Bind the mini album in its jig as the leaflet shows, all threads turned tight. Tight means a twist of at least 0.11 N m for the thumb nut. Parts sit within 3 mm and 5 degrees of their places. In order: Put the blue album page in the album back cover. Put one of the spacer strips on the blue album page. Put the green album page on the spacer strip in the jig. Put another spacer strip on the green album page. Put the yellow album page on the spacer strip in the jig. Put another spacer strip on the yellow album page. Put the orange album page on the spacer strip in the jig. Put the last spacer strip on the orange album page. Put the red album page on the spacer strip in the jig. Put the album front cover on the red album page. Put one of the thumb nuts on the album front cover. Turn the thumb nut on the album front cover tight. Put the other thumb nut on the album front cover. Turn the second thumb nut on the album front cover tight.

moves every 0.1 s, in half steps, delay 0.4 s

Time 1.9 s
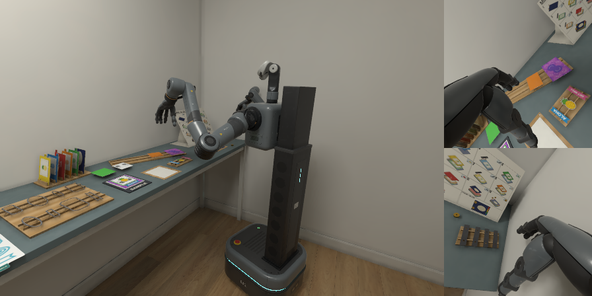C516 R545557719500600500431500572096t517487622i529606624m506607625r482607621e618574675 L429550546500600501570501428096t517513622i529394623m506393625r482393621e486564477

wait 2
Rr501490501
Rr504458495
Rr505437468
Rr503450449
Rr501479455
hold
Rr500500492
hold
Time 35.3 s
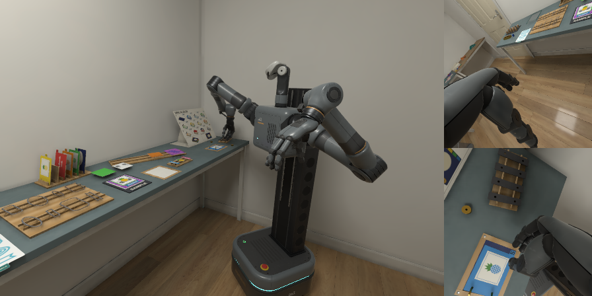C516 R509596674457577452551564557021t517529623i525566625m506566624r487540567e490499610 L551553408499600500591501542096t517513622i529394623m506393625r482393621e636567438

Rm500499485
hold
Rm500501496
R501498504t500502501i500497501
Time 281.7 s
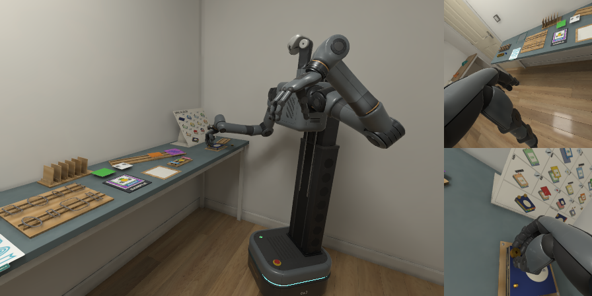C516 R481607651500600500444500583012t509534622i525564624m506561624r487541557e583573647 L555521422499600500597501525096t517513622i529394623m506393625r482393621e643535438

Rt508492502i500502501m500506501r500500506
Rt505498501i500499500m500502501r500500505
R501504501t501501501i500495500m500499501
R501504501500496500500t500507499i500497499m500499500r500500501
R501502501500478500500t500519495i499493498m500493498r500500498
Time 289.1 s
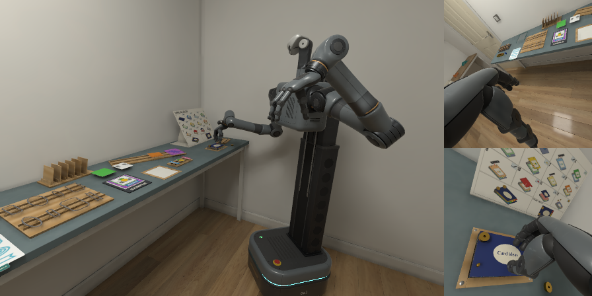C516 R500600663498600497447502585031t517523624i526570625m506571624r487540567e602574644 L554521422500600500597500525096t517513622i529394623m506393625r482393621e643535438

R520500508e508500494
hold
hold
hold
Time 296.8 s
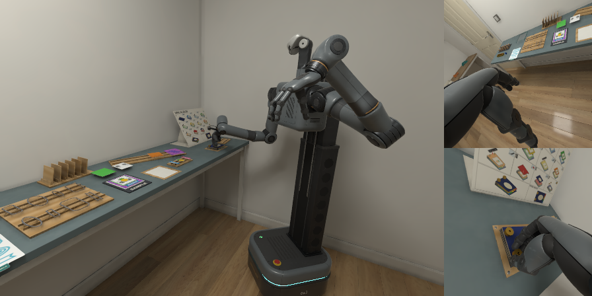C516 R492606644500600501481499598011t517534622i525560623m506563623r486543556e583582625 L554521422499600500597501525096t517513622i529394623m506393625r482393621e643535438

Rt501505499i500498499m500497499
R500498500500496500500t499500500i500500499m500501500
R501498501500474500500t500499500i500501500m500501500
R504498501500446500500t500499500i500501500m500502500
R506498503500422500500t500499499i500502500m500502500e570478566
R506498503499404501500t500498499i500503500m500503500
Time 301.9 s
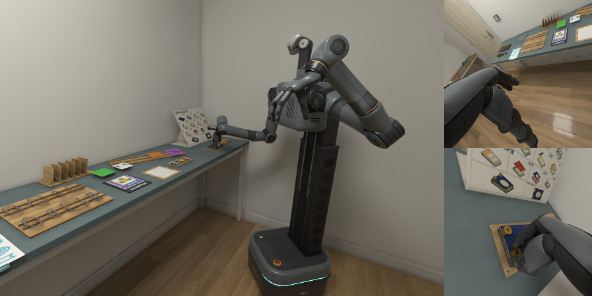C516 R492607645499600501482499598012t516533622i525562624m506560624r486543556e584581628 L554521422499600500597501525096t517513622i529394623m506393625r482393621e643535438

R500500500t499500500i500501500m500501500
R500498500499480499500t500499500
R500496500500452500500t500499500i500501500m500501500
R501496501500424500500t500498500i500502500m500502500e563478565
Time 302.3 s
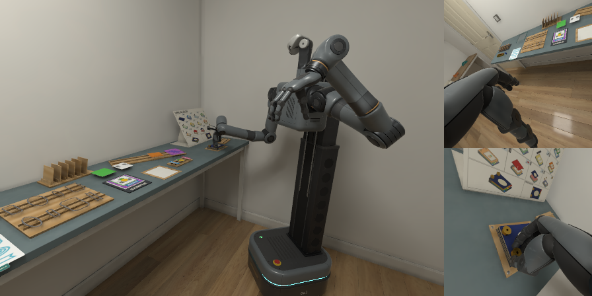C516 R493607645500600501482499598013t517532623i525562624m506560624r486543556e584581628 L554521422499600500597501525096t517513622i529394623m506393625r482393621e643535438

R501496501500406500500t500498500i500503500m500503500
R501496501499396501500t500498500i500502500
R501498501499394501500e563436590
R501500501499392501500t500498500m500502500r500499504
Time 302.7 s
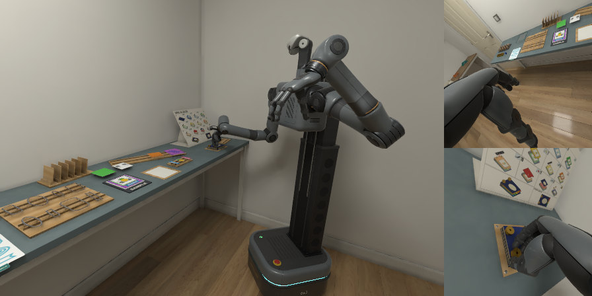C516 R492606645500600501452499588017t516530623i525564624m506562624r486543556e592579635 L554521422500600500597500525096t517513622i529394623m506393625r482393621e642535438

R501500501499394501500i500501500m500503500r500499505
R500498503499396501500r500499505
R500498503497396500500r500499505
R499500504499398499500r500499505e451400575
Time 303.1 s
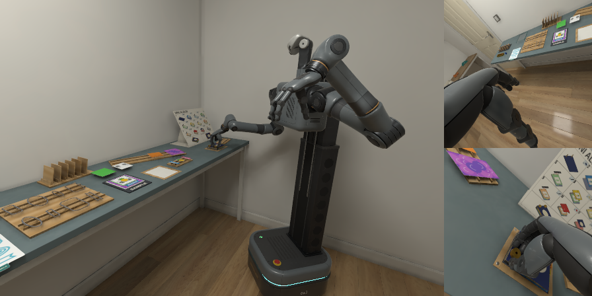C516 R493606645500600501404500528021t516528623i525566624m506565624r486542557e604566654 L554521422499600500597501525096t517513622i529394623m506393625r482393621e642535438

R499500504500400500500r500499504
R496498501499398501500e425460524
R496496501497394500500t500499501
R494496500497404500500
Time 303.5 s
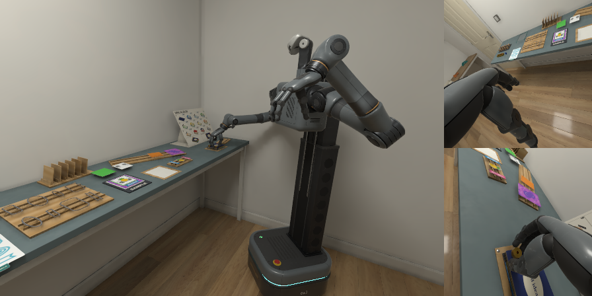C516 R493606645501600502412502453024t516527623i525567624m506567624r487541564e599545673 L554521422499600500597501525096t517513622i529394623m506393625r482393621e642535438

R497496500497420500500
R500498500499448499500
R500498500499478499500
hold
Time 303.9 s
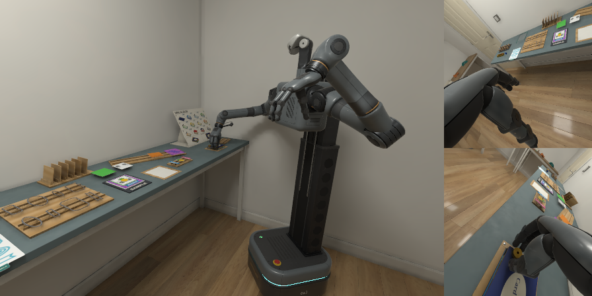C516 R492606645499600501467501405025t516526624i525567624m506567624r487540566e583540676 L554521422499600500597501525096t517513622i529394623m506393625r482393621e643535438

R501498501501500499500
hold
Rt501501500
R499502499t501506500i500496500m500496501
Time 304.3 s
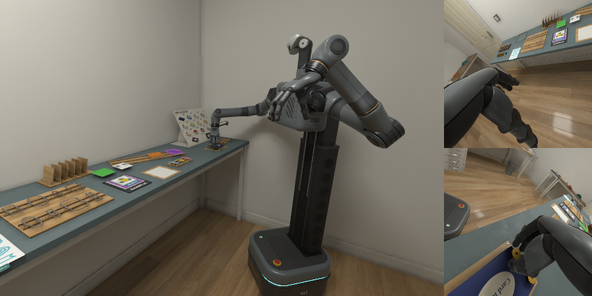C516 R492606645500600500490500400025t516526624i525567624m506567624r487540566e577541675 L554521422499600500597501525096t517513622i529394623m506393625r482393621e643535438

R500504500
R500504500t500505500i500496500m500495500
R500504500t500501499m500498499
Rt501511497i500496499m500495498r500500499
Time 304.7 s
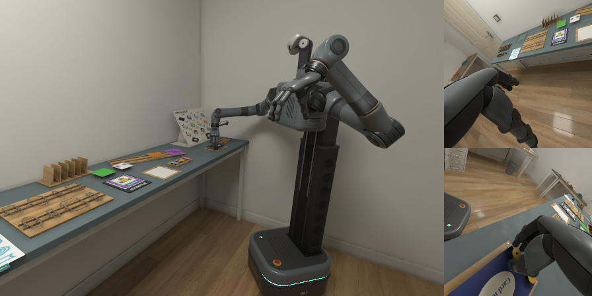C516 R492606645500600501490501400024t517527624i525567624m506567624r487540566e577540675 L554521422499600500597501525096t517513622i529394623m506393625r482393621e643535438

R500504500t502524491i499490496m500490495r500500497
R500504500499516501500t504534485i499484494m500484493
R500504500499542501500t504533485m500485493r500500497
R501504499500570500500t504533485i499484494m500484493r500500497
R500504500500594500500t505531486r500500497
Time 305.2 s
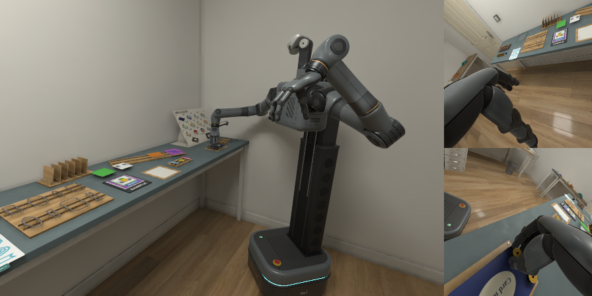C516 R492606645500600501490501400015t517532623i525563624m506562624r487540566e576541674 L554521422499600500597501525096t517513622i529394623m506393625r482393621e643535438

R500504500500604500500t506529487i499486495m500485493r500500497
R500504500500602500500t507527489i499487496m500487494r500500497e573514491
R500504500499598501500t506523491i499489496m500488495
R500502500499598501500t506522491m500489495r500501498e561584445
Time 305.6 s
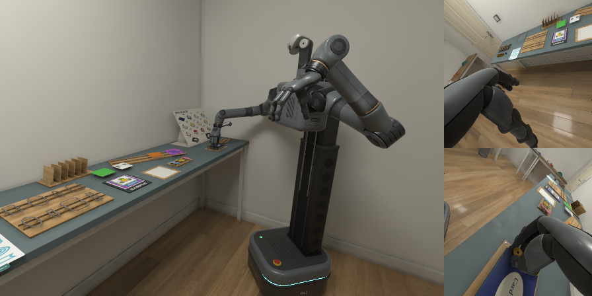C516 R492607645500600501455501411011t515534623i525561624m506562624r487540561e584540676 L555521422499600500597501525096t517513622i529394623m506393625r482393621e643535438

R499502499500600503500t505520493i499490497m500490496
R499502499501604501500t505519493r500501499
R499502499501608501500r500501499
R497502497500608500500m500491496r500502499
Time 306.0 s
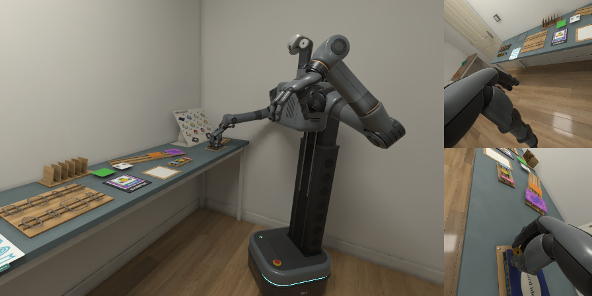C516 R493606645501600501406501465012t516534623i525562624m506562624r487540558e599543674 L555521422499600500597501525096t517513622i529394623m506393625r482393621e643535438

R497502497500608500500e449574413
R497502500500608500500
R497502500501604499500
R499502499501586499500
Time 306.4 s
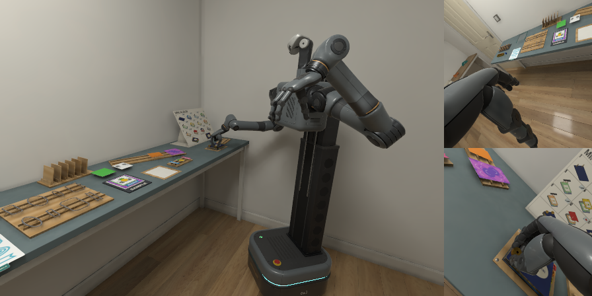C516 R493606645500600501408500540012t518534623i525562624m506561624r487542557e604565656 L555521422499600500597501525096t517513622i529394623m506393625r482393621e643535438

R500502500501564499500
R500502500501536499500t502519494
hold
hold
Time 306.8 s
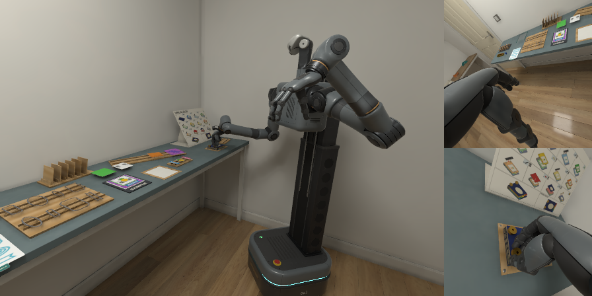C516 R492607644500600500461500592012t518534623i525562624m506561624r486543556e591579637 L554521422499600500597501525096t517513622i529394623m506393625r482393621e642535438

Rt502513496i499494498m500494498
R501500501500496500500t501503499i500498500m500499500
R501498501500474500500t500499500i500501500m500501500e523492528
R501498501500446500500t500499500i500501500m500501500
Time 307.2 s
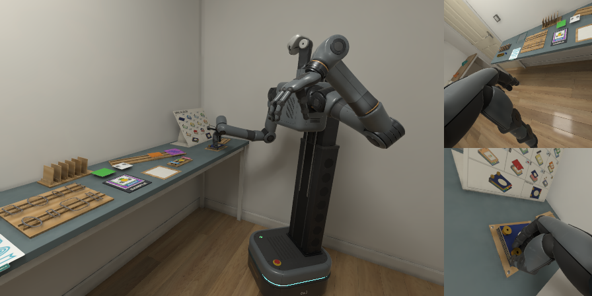C516 R492607644500600501483499598012t517534623i525562624m506561624r486543556e584581630 L554521422499600500597501525096t517513622i529394623m506393625r482393621e642535438

R501496501500420500500t500499500i500502500m500502500
R501496501497404500500t500498500i500502500m500502500e574456579
R501496501497396500500t500497499i500503499m500503499
R501498501499392501500t500497499m500502499
R501500501499392501500t500497500i500501500m500501500r500499502
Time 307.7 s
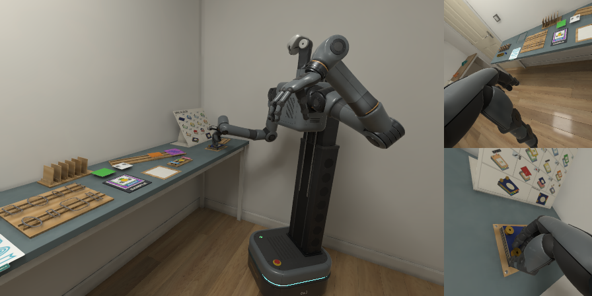C516 R492606645500600501456499590017t517531624i525564625m506564625r486543556e592578639 L554521422500600500597500525096t517513622i529394623m506393625r482393621e642535438

R500498503499394501500m500501501r500499505
R499498501499398501500i500500501r500499505
R499498501499400501500r500499505
R500498503499402501500r500499505
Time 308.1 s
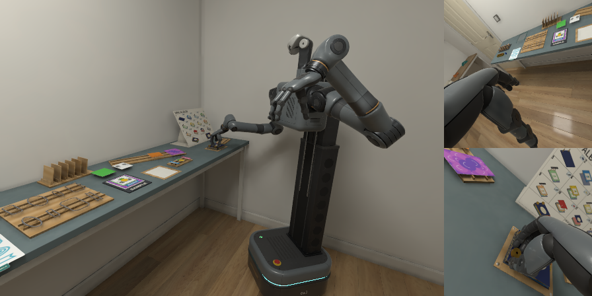C516 R493606645501600501410500543022t517528623i525567624m506566624r486543556e602568652 L554521422499600500597501525096t517513622i529394623m506393625r482393621e642535438

R497498503499404501500r500499504e437420547
R496498501497400500500r500499503
R496498499497396500500
R496496499497404500500
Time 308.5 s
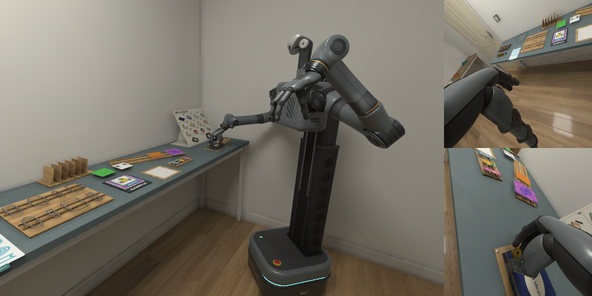C516 R493606645501600502405501468025t517526623i525567625m506567625r487542562e602547671 L554521422499600500597501525096t517513622i529394623m506393625r482393621e643535438

R497496500497420500500
R497496500500448500500
R499498499500478500500
hold
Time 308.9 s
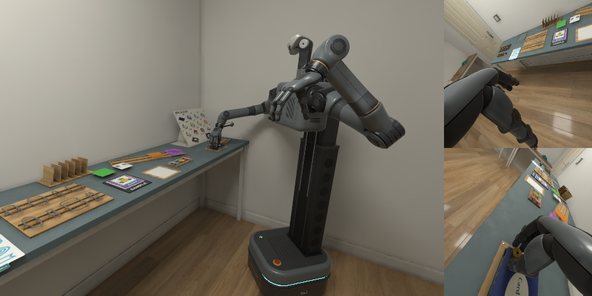C516 R492606645500600502452501412024t517526623i525567625m506567625r487540566e586537677 L554521422499600500597501525096t517513622i529394623m506393625r482393621e643535438

hold
Ri500499500m500499500
Rt499504500i499494500m500495500
R500502500
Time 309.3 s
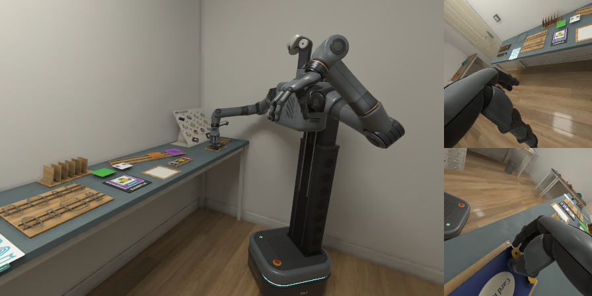C516 R492606645500600501490501400024t517526623i525567625m506567625r487540566e576538675 L554521422499600500597501525096t517513622i529394623m506393625r482393621e643535438

R500504500t500504500i500495500m500495500
R500504500t501506499i500496499m500497499
R501504501t502521493i499489496m500491496r500500498
R501504501500504500500t504533486i499483493m500486493r500500497
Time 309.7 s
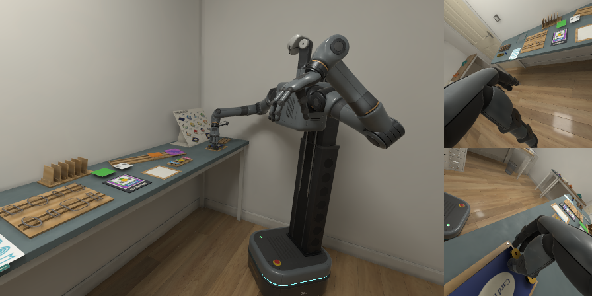C516 R492606645500600501490501400022t517527623i525565625m506565625r487540566e576538675 L554521422499600500597501525096t517513622i529394623m506393625r482393621e643535438

R500504500500526500500t504531486r500500497
R500504500500552500500t505530488i499483494r500500497
R501504501500580500500t506528489i499485495m500489495r500500497
R503506503501598499500t506525490i499486495m500490495r500500497
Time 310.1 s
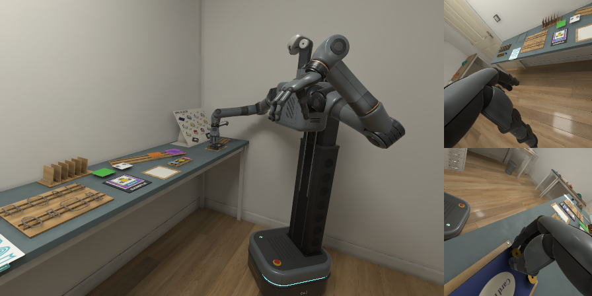C516 R492606645500600501490501400014t516530623i525561625m506560624r487540566e576539675 L554521422499600500597501525096t517513622i529394623m506393625r482393621e642535438

R504506501500600500500t505521493i499487496m500492497r500500497e572490504
R504504499500596500500t504517494i499489496m500493497
R504504499499594501500t504514496i499490497m500494498r500501498e565558469
R503504497499596501500t503512496i499491497m500495498r500501498
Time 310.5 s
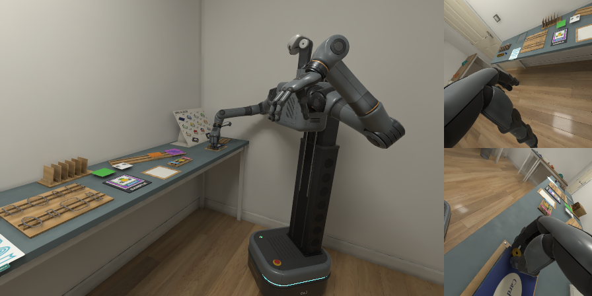C516 R492606645500600501456501410012t515532623i525561625m506559623r487540562e585537677 L554521422499600500597501525096t517513622i529394623m506393625r482393621e643535438

R500504497500598500500t503512497m500496498
R500504497500604500500i499490497m500495498r500501499
R500502497501608501500t503517495i499488496m500494497
R500502500503610500500t504518494m500493497r500501499
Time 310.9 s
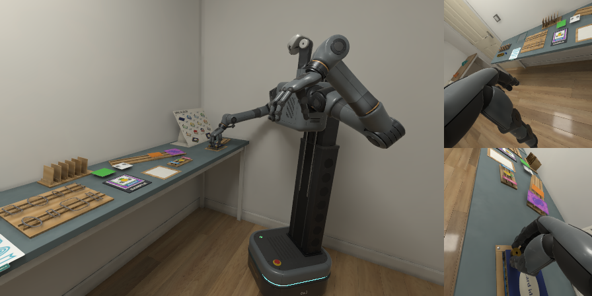C516 R492606645500600501405500468013t516532623i525562625m506559624r487541558e602546672 L554521422499600500597501525096t517513622i529394623m506393625r482393621e643535438

R501502504501610499500
R500502500500608500500i499491497m500491496
R500502500500602500500
R499502499501584499500e432530435
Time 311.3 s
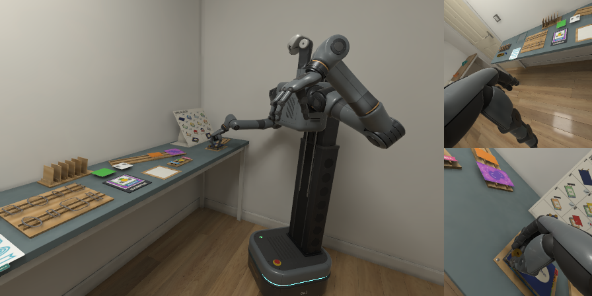C516 R492606644500600500406500534014t515531623i525561625m506562624r487542557e603563658 L555521422499600500597501525096t517513622i529394623m506393625r482393621e643535438

R499502499501558499500
R501502499501528499500
hold
hold
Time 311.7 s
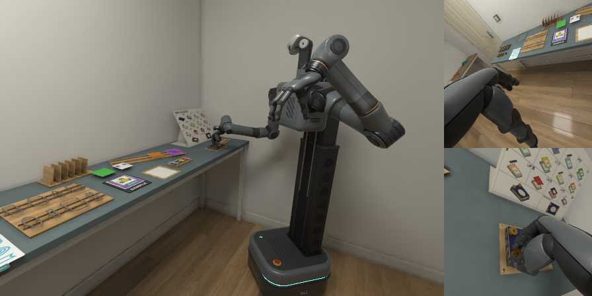C516 R492606645499600500457500590012t517532623i525560624m506560624r486542556e591578639 L554521422499600500597501525096t517513622i529394623m506393625r482393621e643535438

hold
Rt501510497i500495498m500495498
R501500501499496499500t500501500i500499500m500499500
R501498501499474499500t500499500i500501500m500501500
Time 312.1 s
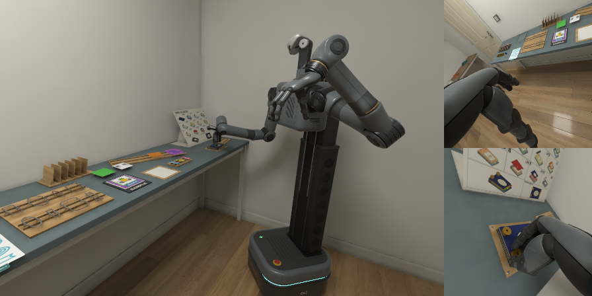C516 R492607645499600501482499598012t517532623i525560624m506560624r486542556e584580633 L554521422499600500597501525096t517513622i529394623m506393625r482393621e643535438

R501498501500448500500t500499500i500501500m500502500
R501496501500420500500t500498500i500502500m500502500e564470569
R501496501500402500500t500498500i500502500m500503500
R501496501499394501500t500496500i500503500m500504500
R501498501499392501500m500503500e558426586
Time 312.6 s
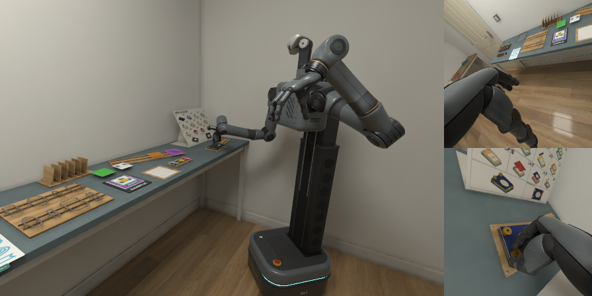C516 R492606645500600501475499597015t518530623i525562625m506561624r486542556e586579635 L554521422500600500597500525096t517513622i529394623m506393625r482393621e643535438

R500498500499392501500t500499500
R499498501499394501500t500501500i500501500r500500501
R497496503499398501500t499501500i500502500m500501500r500499504
R499498504499404501500t499500500r500498506
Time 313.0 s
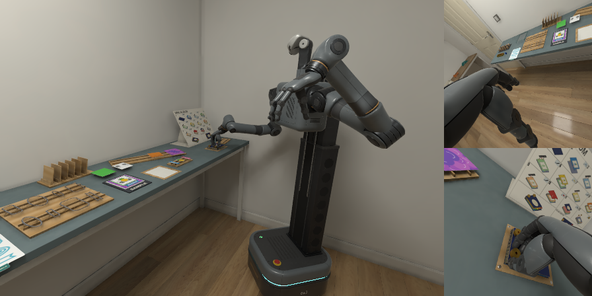C516 R493606645501600501415500552022t518527623i525565625m506565624r486542556e602566655 L554521422499600500597501525096t517513622i529394623m506393625r482393621e642535438

R499498504497406500500m500501500r500498507
R497498503497408500500r500499505e435416543
R496498501499406501500r500500503
R496498499499400501500r500500502
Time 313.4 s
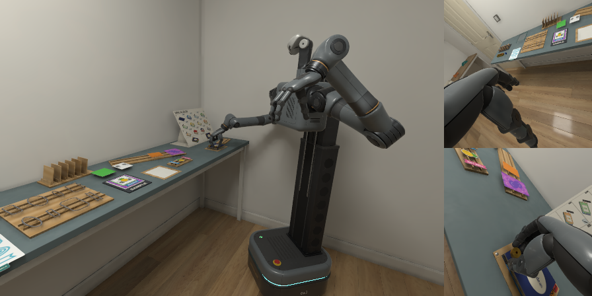C516 R493606645501600502401501486024t518527623i525566625m506566624r487542558e603550669 L554521422499600500597501525096t517513622i529394623m506393625r482393621e642535438

R496496499497400500500
R496496499497416500500
R496496499499440499500
R497498500500472500500
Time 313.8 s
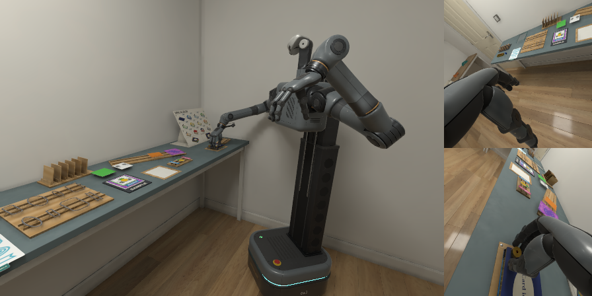C516 R493606645500600502440502420024t517527623i525568625m506567624r487540565e587534678 L555521422499600500597501525096t517513622i529394623m506393625r482393621e642535437

R500498500
Rr500500501
hold
Rt500504500i499494500m500495500
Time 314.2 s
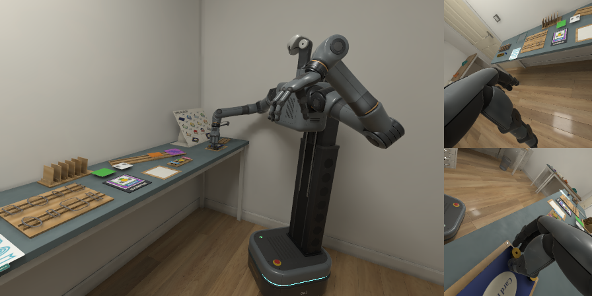C516 R492606645500600501487501401025t517527623i525568625m506567624r487540566e577536676 L554521422499600500597501525096t517513622i529394623m506393625r482393621e642535437

R499502501
R500504500t500504500i499494500m500495500
R500504500t500504500i500499499m500497500
R500504500t500505499i500496499m500498499
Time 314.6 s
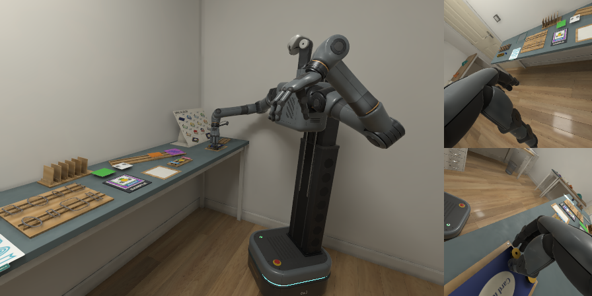C516 R492606645499600501490501400024t517527623i525567625m506567624r487540567e576536676 L554521422499600500597501525096t517513622i529394623m506393625r482393621e642535437

Rt502520493i499489496m500492496r500500497
R500504500500512500500t504531487i499482494m500486493
R501504501499536499500t504530487r500500497
R501504501500564500500i499482494r500500497
